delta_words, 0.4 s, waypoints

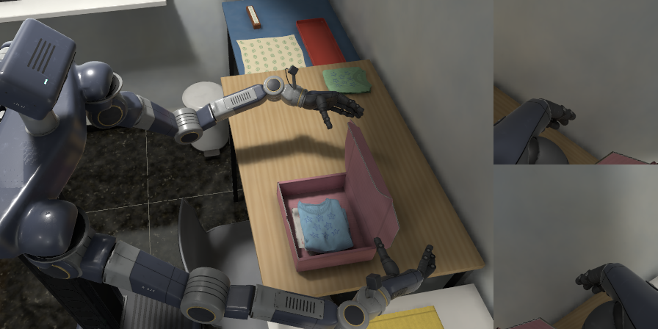R 353 909 488, 21 14 97, 98 0 -21, 96, tips 15 -12 123, 21 104 125, 4 106 126, -12 107 122, -28 104 102. L 278 910 915, 52 14 -84, -85 0 -53, 96, tips 15 12 123, 21 -105 124, 4 -106 126, -13 -107 122, -29 -104 103. Base. Camera 1996, -1 78 63, 100 1 0

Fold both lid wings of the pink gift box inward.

R left 1 up 1 away 9 tipright 1 close 21t500516502i500488501m500488500r500487500l500490505 L right 1 near 9 ccw 1 tipright 1 close 21t500483502i500513501m500512500r500513500l501509505 B500500500
